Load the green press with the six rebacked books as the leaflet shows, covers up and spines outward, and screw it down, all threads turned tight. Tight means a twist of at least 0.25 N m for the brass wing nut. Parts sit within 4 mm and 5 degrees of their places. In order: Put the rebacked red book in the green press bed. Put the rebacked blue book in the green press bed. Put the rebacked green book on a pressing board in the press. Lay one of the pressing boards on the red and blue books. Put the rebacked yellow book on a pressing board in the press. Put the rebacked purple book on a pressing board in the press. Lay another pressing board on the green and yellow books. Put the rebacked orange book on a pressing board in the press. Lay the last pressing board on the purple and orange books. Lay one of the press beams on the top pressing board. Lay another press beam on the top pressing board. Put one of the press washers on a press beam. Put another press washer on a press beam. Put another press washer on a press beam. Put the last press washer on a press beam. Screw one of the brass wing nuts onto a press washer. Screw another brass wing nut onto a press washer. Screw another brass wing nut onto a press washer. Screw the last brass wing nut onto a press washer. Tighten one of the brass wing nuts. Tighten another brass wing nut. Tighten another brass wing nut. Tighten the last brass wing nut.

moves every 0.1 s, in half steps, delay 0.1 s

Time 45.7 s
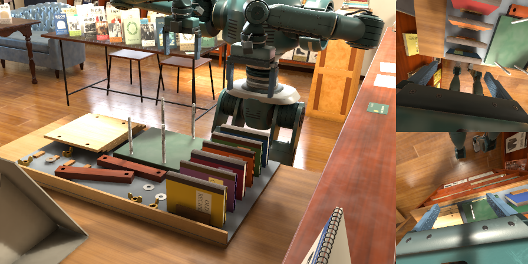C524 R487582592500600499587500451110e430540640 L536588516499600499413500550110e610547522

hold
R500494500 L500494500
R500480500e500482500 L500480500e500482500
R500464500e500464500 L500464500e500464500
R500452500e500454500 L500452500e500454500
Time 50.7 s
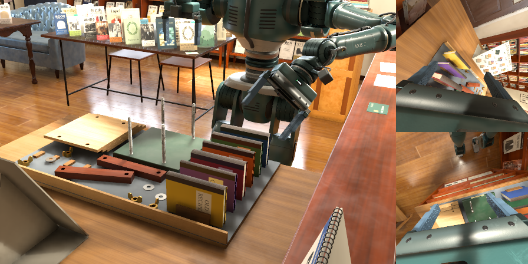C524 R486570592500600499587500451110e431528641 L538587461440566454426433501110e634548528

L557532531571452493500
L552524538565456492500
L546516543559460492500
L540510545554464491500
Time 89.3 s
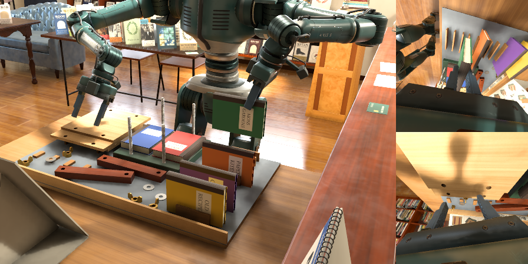C524 R413621543462582458592528472064e393565628 L534593503470594515455500411018e617546532

R512480531491466560462
R515478532490466561500
R516478530491464563500
R518476529491464563500
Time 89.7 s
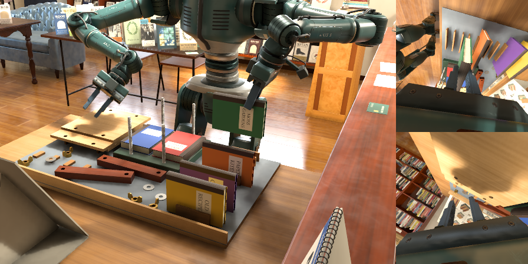C524 R415617549443557441575565490028e392566630 L534593503470594515455500411018e617546532

R518476529490466561500e499504508
R519476531490466561500e499502508
R522476531490464561500e498504520
R522478531491466560500e500516538
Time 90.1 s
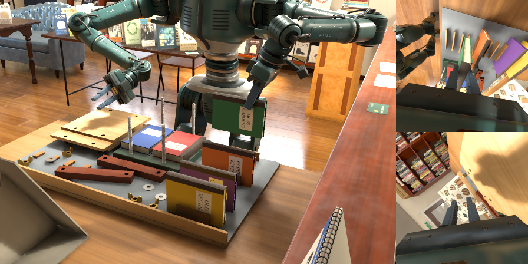C524 R419613556441526423540591500022e392567632 L534593503470594515455500411018e617546532

R523480530490468556500e501520553
R518484524492474545500e500514546
R512488516496482531500e500506533
R508492507497492515500
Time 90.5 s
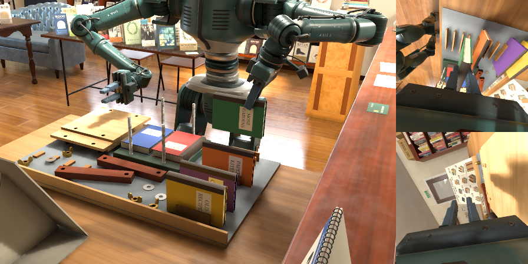C524 R423609562454502411505600500022e392570641 L534593503470594515455500411018e617546532

hold
hold
R500500500500500500500
B499500500
B491500499
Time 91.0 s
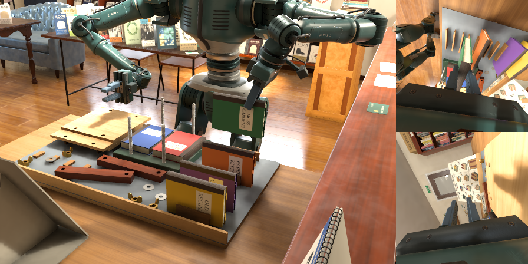C524 R424608562455499411501600499022e392570643 L534593503470594515455500411018e617546532

R500500500 B477499498
B461498497
B449498496
B443497495
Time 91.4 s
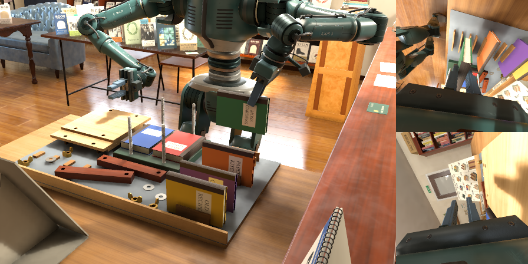C524 R428609572455499411501600499022e396570651 L538593512470594515454500411018e620546539

B444497495
B451497495
B463499496
B479499498
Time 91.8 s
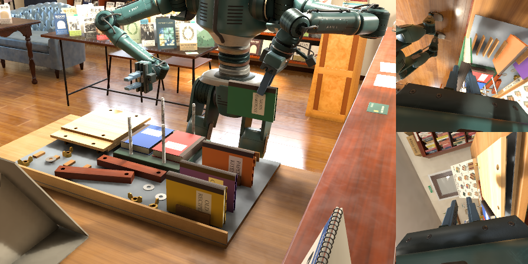C524 R438608594453499411501600498022e407570674 L547593533470594515453499412018e629546558

hold
L498502494503500500500
L498500497
hold
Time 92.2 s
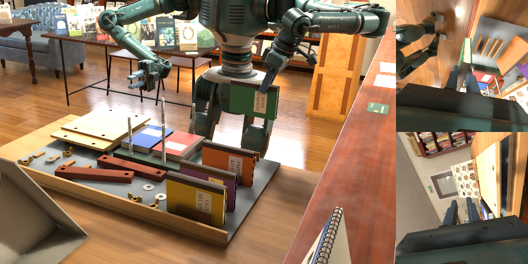C524 R439609597453499412501600499022e410570679 L548593535470594516453500412018e631546563

hold
hold
hold
R499524496
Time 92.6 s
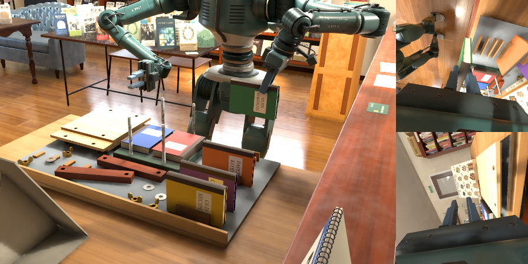C524 R439608597453499412501600499022e409570679 L548593535470594516453500412018e631546562

R499552488500498500500
R497584480
R497602477500496500500e525548460
R498590481e524542463
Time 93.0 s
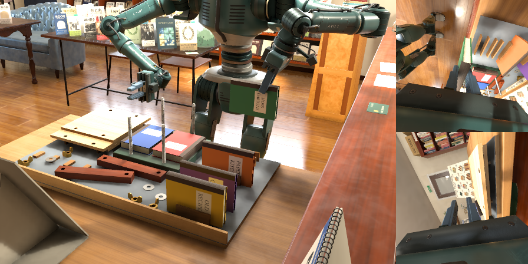C524 R438621594454499411501600498022e412575675 L548593535470594516453500412018e631546562

R499564488e519528475
R498532494
R499512498
hold
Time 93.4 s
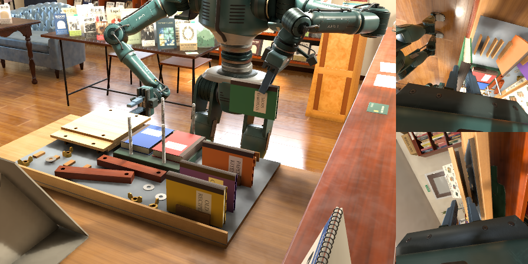C524 R438633591455499411501600498022e416582670 L548593535470594516453500412018e631546562

hold
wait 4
R500500500500498500500
R499500498
hold
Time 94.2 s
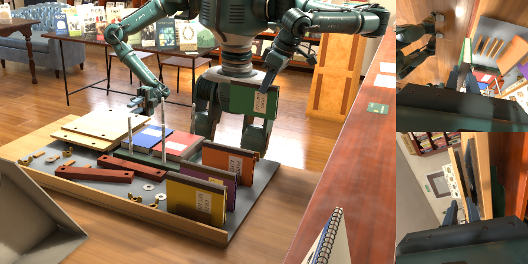C524 R438633591456499410501600499022e416582670 L548593535470594516453500412018e631546562

hold
hold
R491502489
R484504477
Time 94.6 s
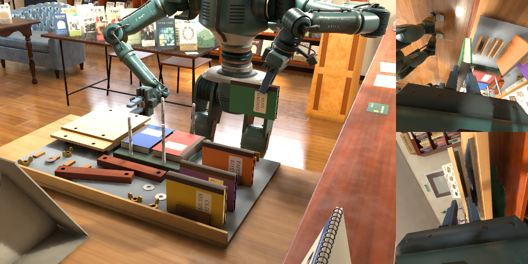C524 R438633591456499410501600499022e416582670 L548593535470594516453500412018e631546562

R483502468
R484500470
R486500473
R489500476
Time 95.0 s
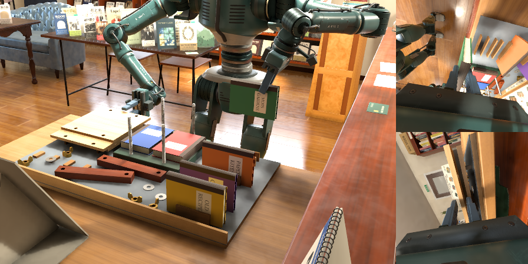C524 R434633585456499410501600498022e416582668 L548593535470594516453500412018e631546562

R493500485
hold
hold
R500500500500500500478
hold
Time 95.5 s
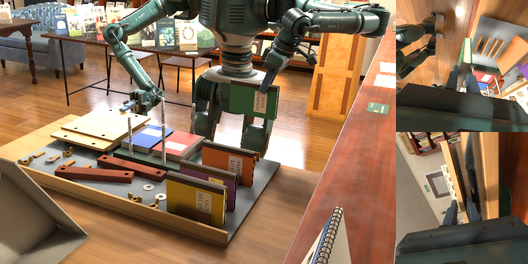C524 R433633582456499410501600498022e416581666 L548593535470594516453500412018e631546562

hold
hold
hold
hold
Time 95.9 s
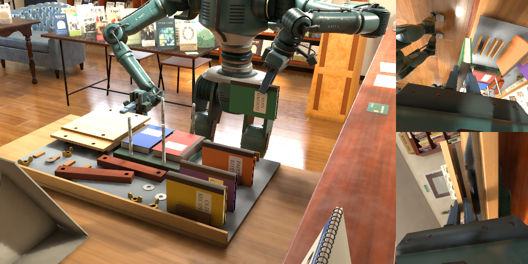C524 R433633582456499410501600499009e416582666 L548593535470594516453500412018e631546562

R500482500
R500462500e485476504
R499440496
R499428493
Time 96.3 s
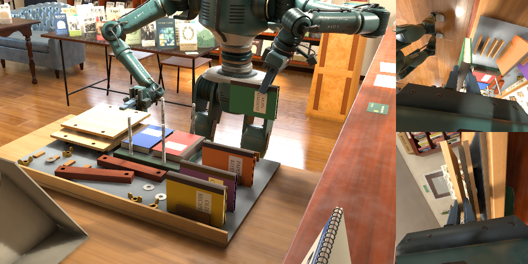C524 R433628582456500410501600500009e415579667 L548593535470594516453500412018e631546562

R500406487
R505392481e479450509
R521388468e486456488
R542404457e499476463
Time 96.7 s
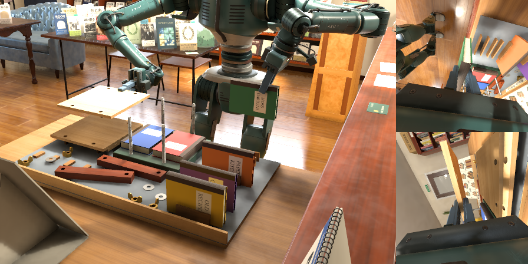C524 R434609579456501410501600500009e410570670 L548593535470594516453500412018e631546562

R571436445e517504428
R590470437e536528403
R601490434e553540395
R604498434e564540400
